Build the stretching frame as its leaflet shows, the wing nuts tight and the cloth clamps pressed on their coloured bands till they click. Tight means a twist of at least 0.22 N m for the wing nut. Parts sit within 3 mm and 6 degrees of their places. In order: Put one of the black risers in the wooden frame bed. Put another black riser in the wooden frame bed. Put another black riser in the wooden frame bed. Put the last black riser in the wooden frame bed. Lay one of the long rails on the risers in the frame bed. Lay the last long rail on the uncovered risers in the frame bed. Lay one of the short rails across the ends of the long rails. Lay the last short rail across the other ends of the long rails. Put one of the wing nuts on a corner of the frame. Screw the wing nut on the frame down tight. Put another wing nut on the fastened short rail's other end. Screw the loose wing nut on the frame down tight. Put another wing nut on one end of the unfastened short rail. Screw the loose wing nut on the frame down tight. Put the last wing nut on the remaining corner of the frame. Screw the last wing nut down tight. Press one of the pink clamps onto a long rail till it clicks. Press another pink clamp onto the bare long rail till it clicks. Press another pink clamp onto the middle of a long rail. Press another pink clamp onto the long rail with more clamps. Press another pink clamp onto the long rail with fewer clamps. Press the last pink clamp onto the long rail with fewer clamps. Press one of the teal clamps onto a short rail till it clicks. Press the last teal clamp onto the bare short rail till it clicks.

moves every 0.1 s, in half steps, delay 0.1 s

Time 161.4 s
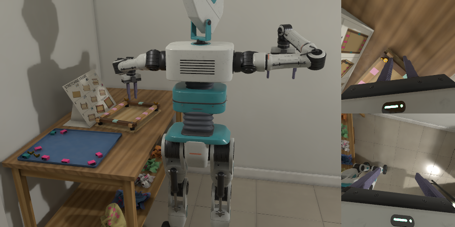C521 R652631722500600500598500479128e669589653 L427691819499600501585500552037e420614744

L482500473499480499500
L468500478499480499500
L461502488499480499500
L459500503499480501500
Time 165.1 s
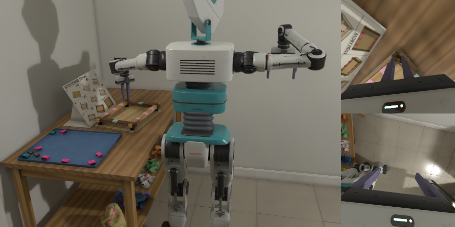C521 R652631722500600500598500479128e669589653 L416691816500600500593500538020e418613742

L499500499500602500497
L499500499500600500500
L499500499500600503497e497492500
L499500499500600503500
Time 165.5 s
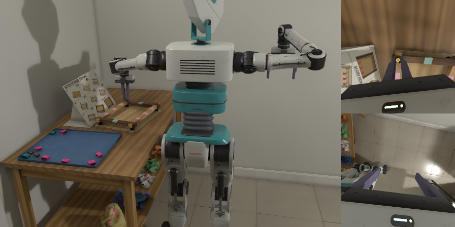C521 R652631722500600500598500479128e669589653 L416691816500600500593500463014e417612742

L500500500500602500497
L500500500500602500500
L500498500499602501500
L500498500499602501500
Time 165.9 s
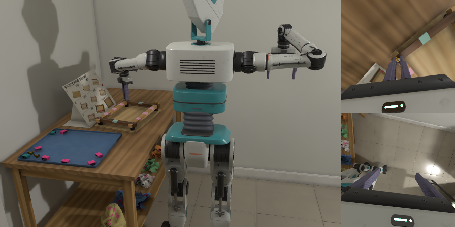C521 R652631722500600500598500479128e669589653 L416691816500600501542501409014e418612742

L500500500500594500500
L500500500500560500500
L500500500500524500508
hold
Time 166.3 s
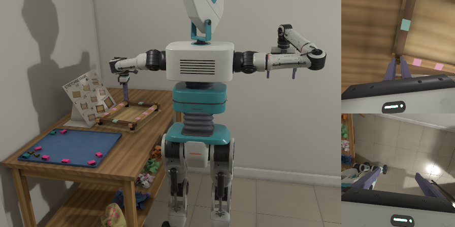C521 R652631722500600500598500479128e669589653 L416691816500600500491500400015e418612742

hold
hold
hold
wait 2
L500500500501542501500
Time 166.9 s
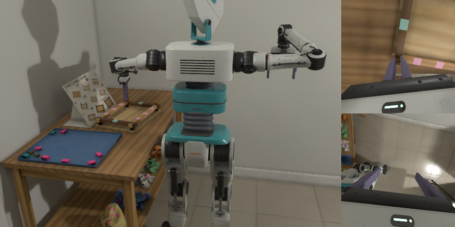C521 R652631722500600500598500479128e669589653 L416691816500600500490500400016e418612742

L500500500501574501500e496492499
L500500500500558500508
hold
hold
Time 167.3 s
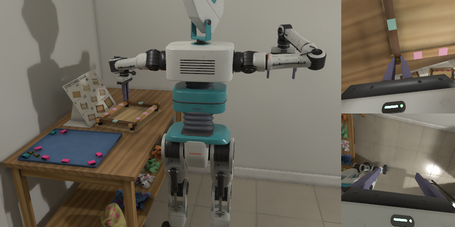C521 R652631722500600500598500479128e669588653 L416691816500600501458500409018e417611742

hold
hold
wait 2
L501500499500504500515
L501500499500504500513
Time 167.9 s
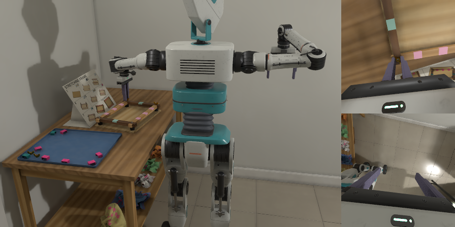C521 R652631722500600500598500479128e669588653 L416691816500600501457500410029e417611742

hold
hold
L499488499497500497500
L499468496496498493500
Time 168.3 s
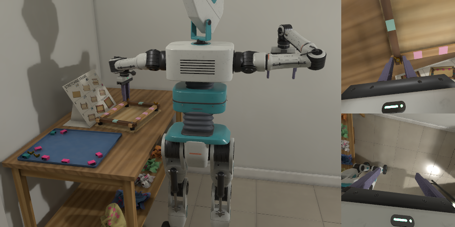C521 R652631722500600500598500479128e669588653 L416691816500600500455500411031e417611742

L500460483496490487500
L498470463495478486500
L497486448495470489500
L498496441496466493500
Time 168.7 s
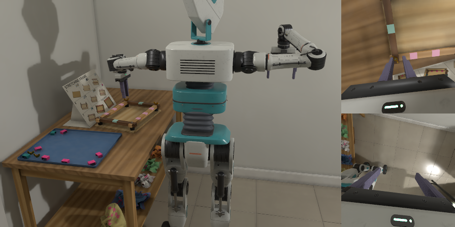C521 R652631722500600500598500479128e669588653 L416684810509600497466501406031e412608736

L500498439499464496500
L498500438500464497500
L498500438499466499500
L498500438499466499500
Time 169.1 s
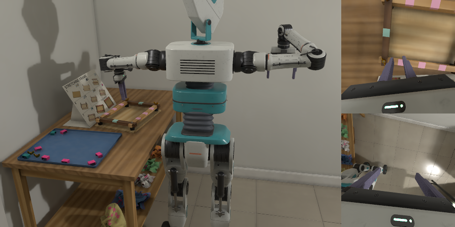C521 R652631722500600500598500479128e669588653 L415684797511599500492501400031e403602722

L501500438499466499500
L500500436499466499500
L498500438500466500500
L498500438500464500500
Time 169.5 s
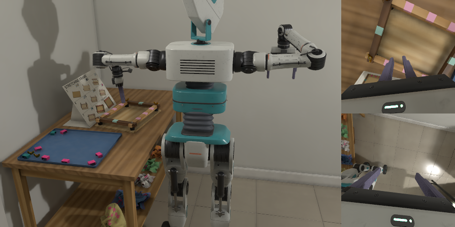C521 R652631722500600500598500479128e669588653 L415684783511599503518501402031e399592709

L500500439500464497500
L500502439500466497500e497460450
L498500441499466499500e498468449
L498500441499466499500e502464456
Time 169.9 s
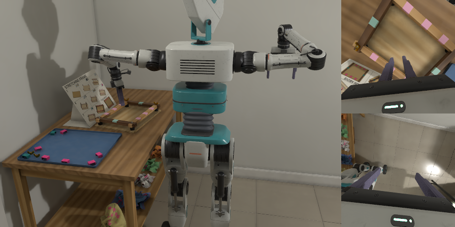C521 R652631722500600500598500479128e669589653 L415684770510599506544501410031e398583698

L495500441500466500500e506458461
L496502441500466500500e508460459
L494500442499466499500
L493500443499466499500
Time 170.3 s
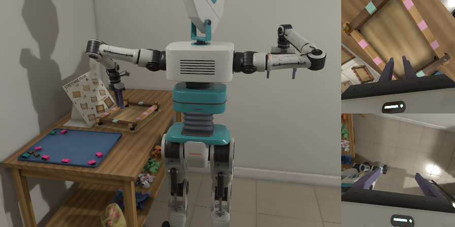C521 R652631722500600500598500479128e669589653 L414684757508599509566501425031e400574689

L493500443499466499500
L491500445500466500500
L490500446500464500500
L488500447500464500500
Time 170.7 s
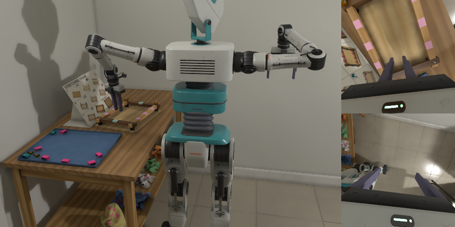C521 R652631722500600500598500479128e669589653 L412684745506599511583501445031e403566681

L487500449499466499500
L484500452499466499500
L480500453500466500500
L480500453500466500500
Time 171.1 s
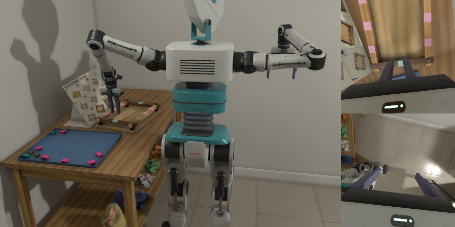C521 R652631722500600500598500479128e669589653 L409684734503599512595500469031e406560676

L478500454500466500500e515486475
L475502457500466500500e513490476
L474502461500466500500
L470502463499464499500
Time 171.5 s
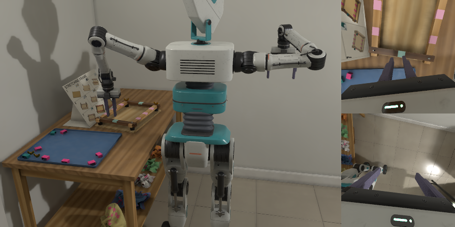C521 R652631722500600500598500479128e669589653 L404685724500599513600501494031e410557670

L467502465499464499500
L464504468500466500500
L462508470500466500500
L457510472500466500500
